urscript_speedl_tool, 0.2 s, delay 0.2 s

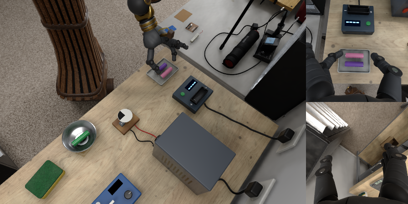R -673 551 236, 0 100 0, 100 0 6, 126, tips 0 -75 145, 23 74 147, 0 74 147, -23 74 147. L 84 633 505, 45 79 -42, -69 0 -73, 71, tips 0 45 144, 23 -102 129, 0 -43 146, -23 -103 129. Camera 706, 5 88 47, 100 -6 0

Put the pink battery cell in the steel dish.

speedl(in_tool([0.000, 0.001, 0.000, 0.00, 0.00, 0.00]), a=5) # right
rq_move(0) # right
set_thumb([0.000, 0.000, 0.000]) # right
set_index([0.000, 0.000, 0.000]) # right
set_middle([0.000, 0.000, 0.000]) # right
set_ring([0.000, 0.000, 0.000]) # right
speedl(in_tool([0.000, -0.003, 0.000, 0.00, 0.00, 0.00]), a=5) # left
rq_move(113) # left
set_thumb([0.000, 0.000, 0.000]) # left
set_index([0.000, 0.000, 0.000]) # left
set_middle([0.000, 0.000, 0.000]) # left
set_ring([0.000, 0.000, 0.000]) # left
